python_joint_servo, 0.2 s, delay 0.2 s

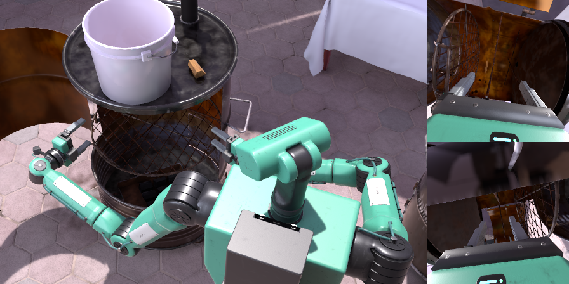R joints 70 -4 -109 83 -49 -33 -144, 526 341 719, 41 91 0, -1 0 -100, 53. L joints 2 29 79 79 94 -92 19, 356 769 738, 97 -22 0, 0 1 100, 104. Torso joints 424. Camera -634 -56 2065, 63 22 -75, 35 -94 2
right.servo_j([1.226, -0.077, -1.894, 1.448, -0.864, -0.572, -2.515])
right.gripper.move(0.053)
left.servo_j([0.034, 0.508, 1.377, 1.384, 1.644, -1.605, 0.323])
left.gripper.move(0.104)
torso.move(0.424)

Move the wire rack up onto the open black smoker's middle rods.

right.servo_j([1.224, -0.075, -1.883, 1.451, -0.855, -0.565, -2.529])
left.servo_j([0.041, 0.509, 1.382, 1.387, 1.637, -1.612, 0.328])
torso.move(0.398)
